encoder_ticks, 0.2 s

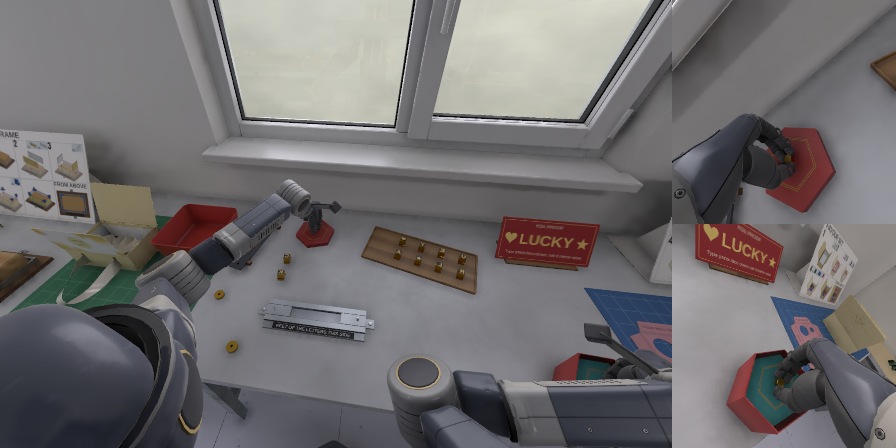R joints -40 54 85 118 -35 -78 -37, 439 -363 86, 2 -3 -100, 85 -53 4, 7, tips 14 36 124, 23 57 125, 7 58 126, -10 42 59, -21 40 54. L joints 47 62 -73 65 40 -60 30, 649 344 29, 0 0 -100, -97 -22 0, 6, tips 15 -35 124, 24 -56 126, 6 -55 126, -10 -42 57, -22 -41 53. Torso joints 498. Base. Camera 111 35 606, 68 30 -67, 40 -92 0
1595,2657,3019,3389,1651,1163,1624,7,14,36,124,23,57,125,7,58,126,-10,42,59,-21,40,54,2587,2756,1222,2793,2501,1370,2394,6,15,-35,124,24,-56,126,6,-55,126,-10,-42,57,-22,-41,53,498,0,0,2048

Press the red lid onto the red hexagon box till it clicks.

1595,2658,3017,3389,1649,1162,1624,7,13,35,124,24,58,125,7,58,126,-11,42,59,-21,40,54,2587,2756,1223,2792,2501,1370,2394,0,15,-42,122,23,-52,124,6,-52,124,-10,-41,57,-21,-40,53,498,0,0,2048
